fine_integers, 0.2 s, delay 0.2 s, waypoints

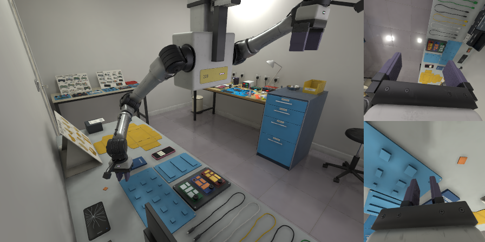R 48 -548 869, 0 0 -100, -65 -76 0, 26. L 508 -52 1435, 0 0 -100, 0 -100 0, 94. Base. Camera 752 -704 1449, -74 54 -40, 59 80 -2
4760,-54836,86893,-29443,10826,20,2572,50794,-5213,143524,31410,6,-15,9400,0,0,0

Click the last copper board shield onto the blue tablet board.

1529,-60320,86885,-28906,12306,-28,2572,50804,-5187,143461,31419,11,-16,9400,-3,0,0
